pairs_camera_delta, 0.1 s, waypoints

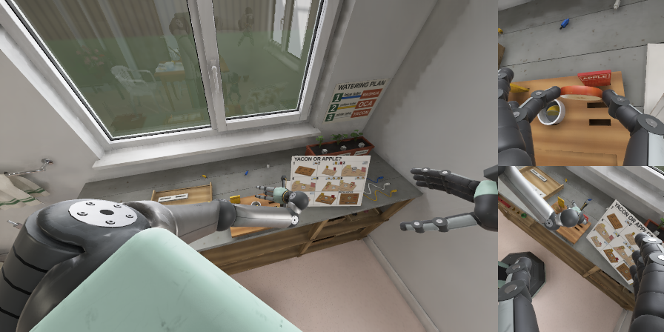R 397 81 394, -51 6 86, 59 -70 40, 126, tips 0 -75 145, 23 74 147, 0 74 147, -23 74 147. L 125 141 888, -32 1 95, 94 8 32, 52, tips 0 36 144, 23 -86 140, 0 -33 146, -23 -89 140. Base. Head 31 46. Camera 1637, 0 -69 -72

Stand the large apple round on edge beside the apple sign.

R: position x=+0 y=+1 z=+0 rotation rx=+0.0 ry=+0.0 rz=+0.0 | L: position x=+20 y=+37 z=+43 rotation rx=+0.0 ry=-3.2 rz=-2.7 grip=-14 thumb thumb_x=+0 thumb_y=-4 thumb_z=-1 middle middle_x=+0 middle_y=+6 middle_z=-1 ring ring_x=+0 ring_y=-5 ring_z=-4 | base forward=+0 left=+0 turn_left=+0.0
